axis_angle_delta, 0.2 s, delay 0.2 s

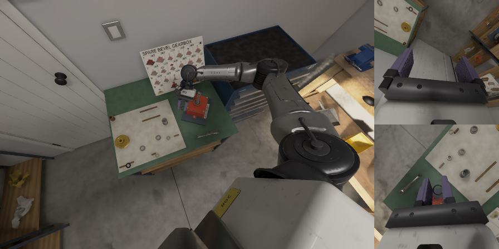R 453 -258 1047, -30 59 -75, 88 47 2, 23. L 486 395 1433, 0 0 -100, 0 100 0, 94. Base. Head -45 68. Camera 200 -40 1627, 26 -26 -93, -71 -71 0

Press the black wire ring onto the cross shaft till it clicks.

right position: 0.8 -9.8 2.3; rotation: 0.42 0.22 -0.88 10.4; gripper: 1.3
left position: 0.0 0.0 0.0; rotation: 0.93 0.37 0.05 0.1
base: 0.0 0.0 0.0
